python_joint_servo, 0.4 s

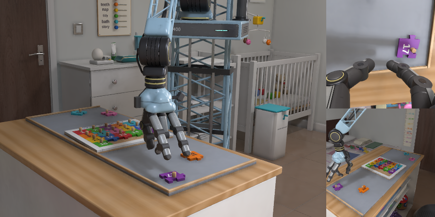R joints -4 71 3 64 -4 45 -40, 894 86 93, -1 0 -100, 67 74 -1, 23, tips 0 -24 176, 30 124 157, 0 22 178, -30 124 157. Torso joints 765. Base. Camera 1973 452 480, -93 -29 -24, -30 95 1
arm.servo_j([-0.073, 1.240, 0.057, 1.123, -0.077, 0.788, -0.690])
arm.gripper.move(0.023)
arm.move_thumb(0.000, -0.024, 0.176)
arm.move_index(0.030, 0.124, 0.157)
arm.move_middle(0.000, 0.022, 0.178)
arm.move_ring(-0.030, 0.124, 0.157)
torso.move(0.765)
base.move(0.000, 0.000, 0.000)

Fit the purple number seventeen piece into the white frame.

arm.servo_j([-0.153, 1.379, 0.060, 0.844, -0.073, 0.920, -0.628])
arm.move_index(0.030, 0.124, 0.158)
arm.move_ring(-0.030, 0.124, 0.158)
